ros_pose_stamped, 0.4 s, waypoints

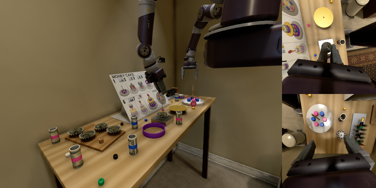R 405 -463 987, -3 24 -97, 99 16 1, 94. L 365 20 967, -14 -41 -90, -95 31 1, 15. Base. Camera 26 567 1097, 65 -73 -21, -76 -65 -7
right_pose: {position: {x: 0.4051, y: -0.4631, z: 0.9865}, orientation: {x: -0.643, y: -0.757, z: -0.081, w: 0.091}}
right_gripper: {position: 0.0940}
left_pose: {position: {x: 0.3646, y: 0.0203, z: 0.9675}, orientation: {x: 0.572, y: -0.790, z: 0.127, w: 0.184}}
left_gripper: {position: 0.0146}
base: {forward: 0.0000, left: 0.0000, turn_left: 0.000}

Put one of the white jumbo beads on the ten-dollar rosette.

right_pose: {position: {x: 0.4052, y: -0.4629, z: 0.9866}, orientation: {x: -0.643, y: -0.757, z: -0.080, w: 0.091}}
left_pose: {position: {x: 0.3642, y: 0.0198, z: 0.9264}, orientation: {x: 0.572, y: -0.790, z: 0.127, w: 0.183}}
left_gripper: {position: 0.0108}
base: {forward: 0.0001, left: -0.0001, turn_left: 0.000}
